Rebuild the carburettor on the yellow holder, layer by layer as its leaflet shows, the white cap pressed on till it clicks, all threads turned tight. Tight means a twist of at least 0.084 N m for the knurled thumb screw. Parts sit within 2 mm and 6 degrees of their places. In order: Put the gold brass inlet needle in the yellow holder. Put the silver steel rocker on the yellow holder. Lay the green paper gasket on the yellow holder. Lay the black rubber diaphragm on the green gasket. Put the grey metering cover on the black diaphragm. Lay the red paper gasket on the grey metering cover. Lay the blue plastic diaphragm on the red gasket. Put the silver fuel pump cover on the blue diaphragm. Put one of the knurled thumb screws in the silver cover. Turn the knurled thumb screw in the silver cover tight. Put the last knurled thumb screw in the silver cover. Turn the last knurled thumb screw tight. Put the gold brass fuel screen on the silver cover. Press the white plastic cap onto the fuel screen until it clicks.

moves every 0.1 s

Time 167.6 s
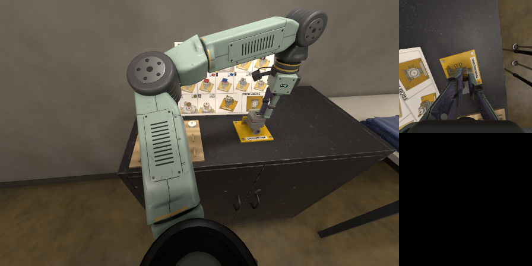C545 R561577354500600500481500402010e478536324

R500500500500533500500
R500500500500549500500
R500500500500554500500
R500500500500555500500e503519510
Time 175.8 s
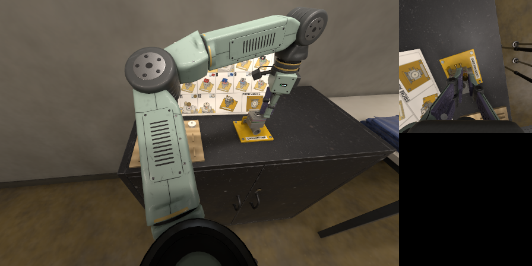C545 R561577354499600500477500403010e478533323

R500500500500533500500
R500500500500548500500e501518510
R500500500500554500500
R500500500500555500500
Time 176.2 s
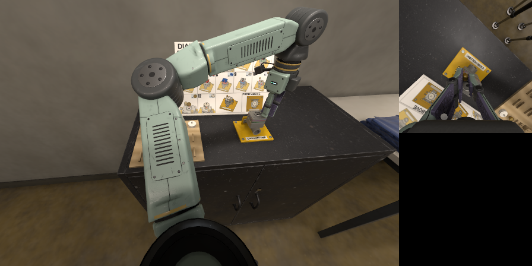C545 R561577354499600500421500438010e479539326

R500500500500554500500
R500500500499554500500
R500500500499555500500
R500500500499556500500e501504502
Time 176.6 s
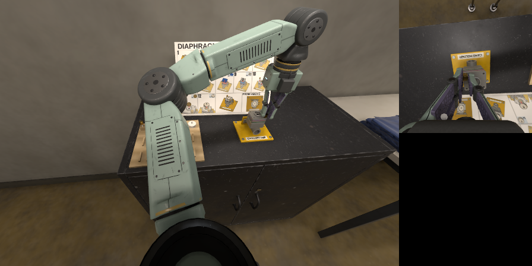C545 R561577354499600500401499511010e480545329

R500500500500555500500
R500500500500554500500e499498499
R500500500499556500500e500500500
R500500500499554500500e501499500
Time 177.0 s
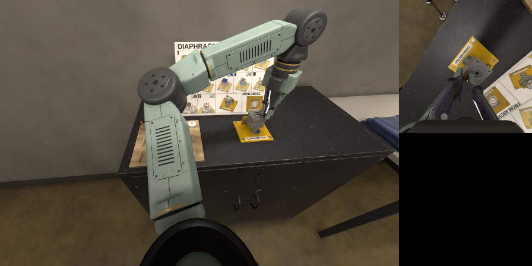C545 R561577354500600500437500577010e480545329

R500500500499555500500e500498499
R500500500500555500500
R500500500500555500500e500499500
R500500500500555500500e500500500
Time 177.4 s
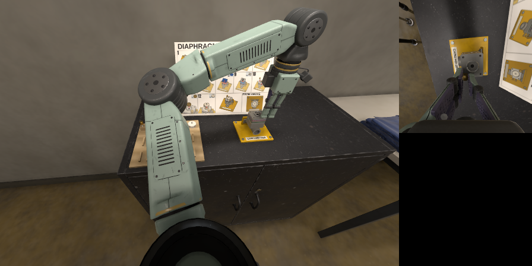C545 R561577354500600500510500600010e480545329

R500500500500555500500
R500500500499554500500e501499500
R500500500499554500500
R500500500500555500500e501499500
